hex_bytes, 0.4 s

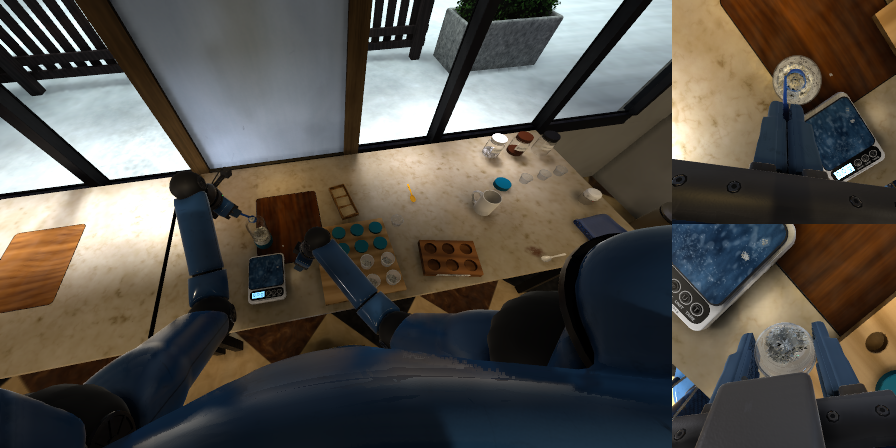R -124 821 366, -32 94 13, 37 0 93, 51. L -335 663 472, 12 94 32, 81 10 -57, 6. Base. Head -10 57. Camera 922, 0 84 54, 100 0 0

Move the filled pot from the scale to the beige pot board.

4279F468177880B9917D8800800800800800800FFF800800800800800
